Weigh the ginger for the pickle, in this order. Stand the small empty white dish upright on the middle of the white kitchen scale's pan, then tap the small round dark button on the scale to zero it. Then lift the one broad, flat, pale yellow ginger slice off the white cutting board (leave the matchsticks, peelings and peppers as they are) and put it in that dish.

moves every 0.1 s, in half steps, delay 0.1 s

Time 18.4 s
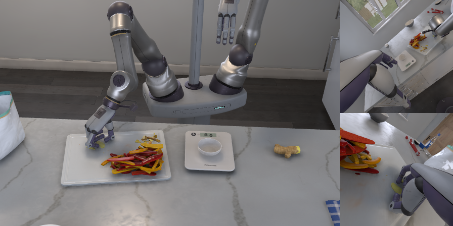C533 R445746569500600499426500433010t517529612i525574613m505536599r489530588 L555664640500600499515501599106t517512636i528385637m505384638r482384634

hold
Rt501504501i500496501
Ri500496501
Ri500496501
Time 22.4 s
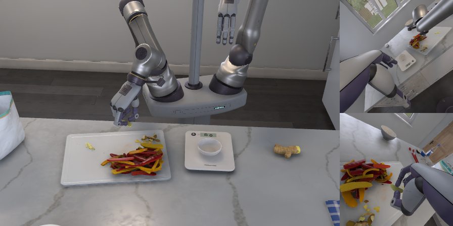C533 R475720566502600502431503428000t518537613i524564614m505532582r489529572 L555664640500600499515501599106t517512636i528385637m505384638r482384634

R600496487503494497500
R600500487503494497500i500495497
R604500486503492497500
R600500487501492498500
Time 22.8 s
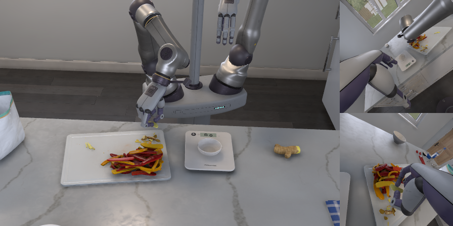C533 R497719563503600505435506425000t518537613i524564614m506532582r489529572 L555664640500600499515501599106t517512636i528385637m505384638r482384634

R604500486501494498500
R600502487503494497500
R600506489503492497500
R592516489501494498500
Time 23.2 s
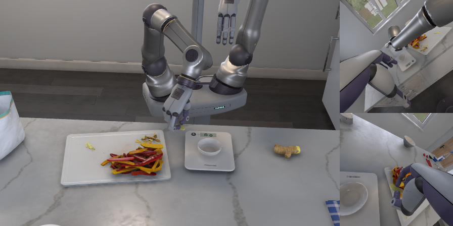C533 R519720560504600507439508421000t518537613i524563614m505532582r489529572 L555664640500600499515501599106t517512636i528385637m505384638r482384634

R588528488501494498500
R578538490501494498500
R568544492501496498500
R548544493501498498500
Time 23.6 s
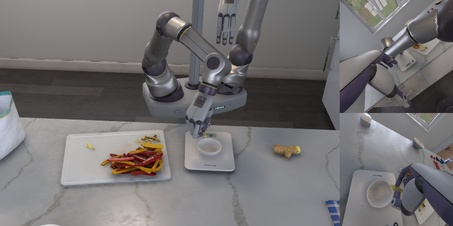C533 R537727558505600508442510419000t517537613i524563614m506532582r489529572 L555664640500600499515501599106t517512636i528385637m505384638r482384634

R528540496
R514534499500498498500
R506530499
R500516498
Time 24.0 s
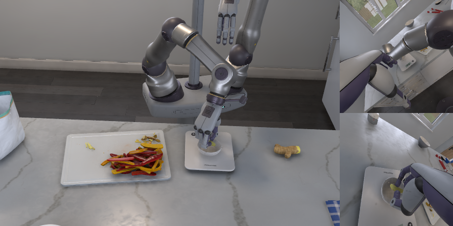C533 R541735557506599509443511419000t517537613i524563614m506532582r489529572 L555664640500600499515501599106t517512636i528385637m506384638r482384634

hold
hold
Rt500501500i500497498
Rt500501500i500499499
Rt500499500i500501500
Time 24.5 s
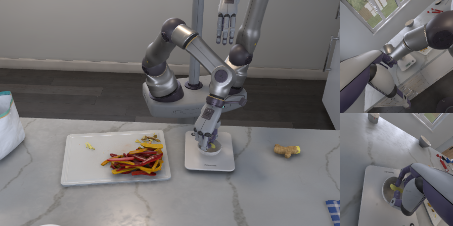C533 R541736557506599509443511419000t518537613i524563614m506532582r489529572 L555664640500600499515501599106t517512636i528385637m505384638r482384634

Rt500498500i500502500
Rt500497501i500502500
Rt500495501i501506500m500501506r500500506
Rt500497500m500502510r500501509
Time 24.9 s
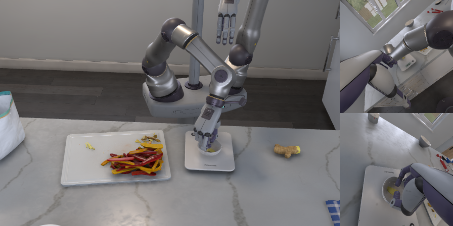C533 R541736557506599509443511419000t518534614i524566614m505532582r489529572 L555664640500600499515501599106t517512636i528385637m505384638r482384634

Rt500498499m500503510r500501512
Rt500499499i500502500m500503509r500502509
R499488502t500494501i501507500m500502507r500501506
R497474505t500491503i501510500r500501504
